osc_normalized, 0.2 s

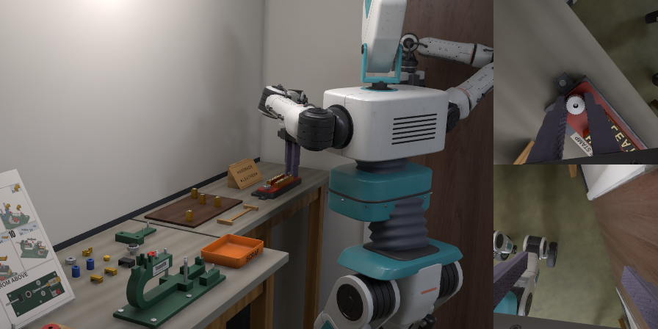R 280 -340 241, 0 0 -100, 0 -100 0, 128. L 536 -82 39, 0 0 -100, -100 8 0, 24. Base. Camera -1238 1365 632, 79 -56 -24, -57 -82 2

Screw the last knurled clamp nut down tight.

[0.000, 0.000, 0.000, 0.000, 0.000, 0.000, -1.00, -0.002, -0.004, 0.000, 0.001, 0.000, -0.703, 0.99, 0.000, 0.000, 0.000]
